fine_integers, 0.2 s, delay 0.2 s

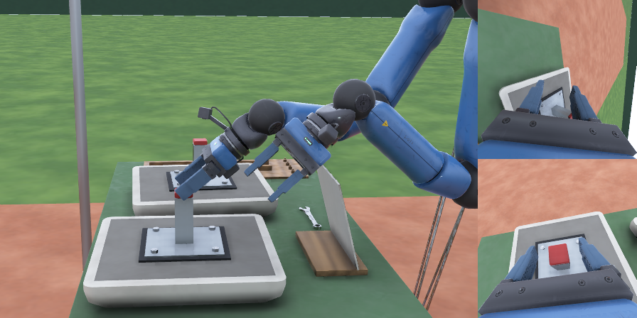R 665 197 197, 76 13 -64, 17 -99 0, 81. L 496 367 258, 72 26 -65, 70 -21 69, 52. Base. Camera 461 1482 587, 7 -97 -25, -100 -7 1
66525,19664,19743,-27765,-2334,-12978,8066,49576,36715,25814,19252,17397,11125,5206,0,0,0

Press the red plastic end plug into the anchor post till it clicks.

66419,19611,19872,-27748,-2295,-12914,9400,49580,36702,25800,19253,17398,11121,5206,-9,-7,1
